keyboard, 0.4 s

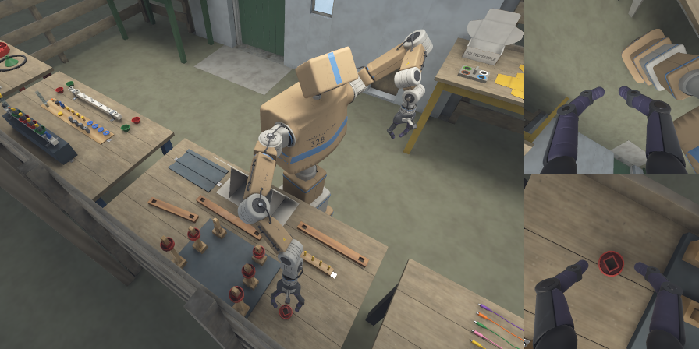R 48 1274 312, -8 91 -42, -98 0 18, 70, tips 0 -44 146, 0 43 146. L 588 996 987, 5 100 1, -98 5 -19, 20, tips 0 19 146, 0 -18 147. Base. Camera 2200, -3 79 61, 100 4 0

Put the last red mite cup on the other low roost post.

R> f34 s1
